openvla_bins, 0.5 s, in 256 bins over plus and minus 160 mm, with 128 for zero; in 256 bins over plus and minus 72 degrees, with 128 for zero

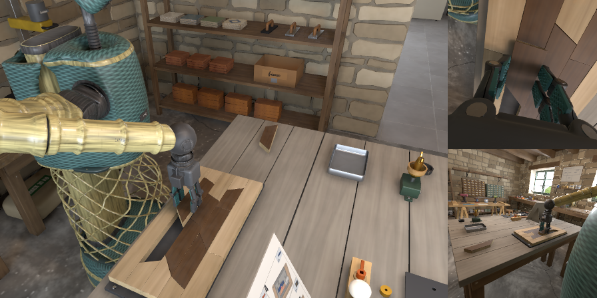R -112 159 1036, 2 81 58, 91 23 -34, 48. Camera 800, -1 -81 -58

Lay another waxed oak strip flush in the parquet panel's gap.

129 138 135 128 128 128 83
